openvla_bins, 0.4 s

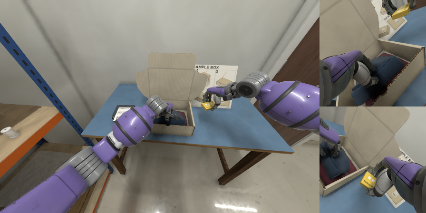R 261 -10 565, 0 67 74, -34 -70 64, 39, tips 14 18 124, 21 73 125, 4 72 125, -13 72 122. L 49 63 617, 5 67 74, -37 70 -61, 19, tips 16 -32 124, 21 -67 127, 4 -64 126, -12 -61 122. Base. Head -6 41. Camera 532, 0 -76 -66

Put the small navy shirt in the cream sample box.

128 128 128 128 128 128 65 128 128 128 128 128 128 128 128 128 128 128 128 128 128 129 128 128 128 118 127 137 128 128 118 126 129 117 126 129 114 127 128 128 128 128 128
